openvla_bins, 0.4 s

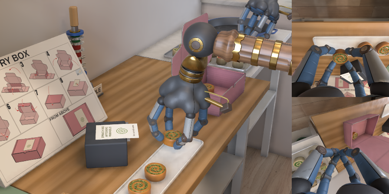R 380 -216 1570, -48 87 13, -88 -45 -16, 10, tips 0 -17 177, 10 -2 176, 0 12 176, -11 -3 176. L 74 101 1108, -19 83 52, 24 56 -79, 51, tips 0 35 179, 36 0 178, 0 -36 179, -36 0 179. Base. Camera 647, -1 -90 -43

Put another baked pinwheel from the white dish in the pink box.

128 128 128 128 128 128 0 128 133 126 121 128 123 128 121 124 135 129 123 159 81 177 134 127 136 48 128 128 128 128 128 128 128 128 128 128 128 128 128 128 128
